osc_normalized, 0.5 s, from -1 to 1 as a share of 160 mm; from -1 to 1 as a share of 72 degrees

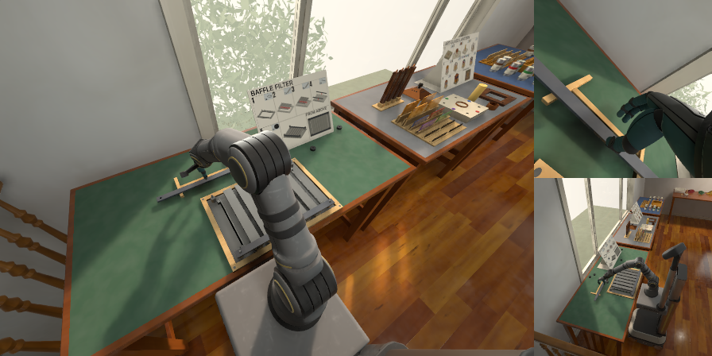R 590 71 63, 0 -1 -100, 100 0 0, 36, tips 13 15 104, 20 64 105, 5 63 105. Base. Camera 7 120 651, 56 -33 -76, -51 -86 0

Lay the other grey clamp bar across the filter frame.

[-0.003, 0.001, -0.004, -0.003, 0.000, 0.001, 0.11, 0.000, 0.000, 0.000, 0.000, 0.000, 0.000, 0.000, 0.000, 0.000, 0.000, 0.000, 0.000]
